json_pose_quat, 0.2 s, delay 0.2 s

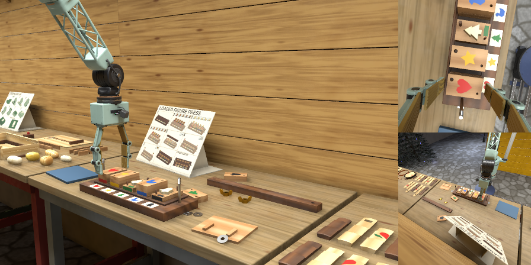R 823 137 933, 0 0 -100, -100 -2 0, 106. Base. Camera -4 -1063 1306, 73 66 -17, 67 -74 -1
{"arm": {"position": [0.823, 0.137, 0.933], "rotation": [0.002, 0.715, -0.699, 0.000], "gripper": 0.106}, "base": [0.000, 0.000, 0.000]}

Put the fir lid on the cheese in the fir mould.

{"arm": {"position": [0.840, 0.093, 0.952], "rotation": [0.001, 0.777, -0.629, 0.001]}}
